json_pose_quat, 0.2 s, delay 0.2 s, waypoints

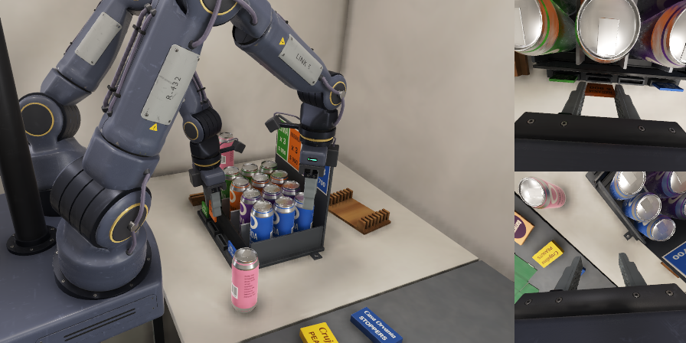R 462 -220 1040, 0 0 -100, 73 69 0, 55. L 377 37 906, 11 -1 -99, -16 -99 -1, 43. Base. Camera -62 -770 1467, 52 73 -45, 83 -56 4
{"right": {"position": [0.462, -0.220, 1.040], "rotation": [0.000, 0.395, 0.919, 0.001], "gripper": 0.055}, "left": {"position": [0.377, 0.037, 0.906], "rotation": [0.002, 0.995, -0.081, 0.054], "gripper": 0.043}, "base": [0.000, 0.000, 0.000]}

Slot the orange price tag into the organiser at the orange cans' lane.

{"right": {"position": [0.463, -0.220, 1.040]}, "left": {"position": [0.378, 0.038, 0.872], "rotation": [0.000, 0.995, -0.083, 0.054], "gripper": 0.033}, "base": [0.000, 0.000, 0.001]}
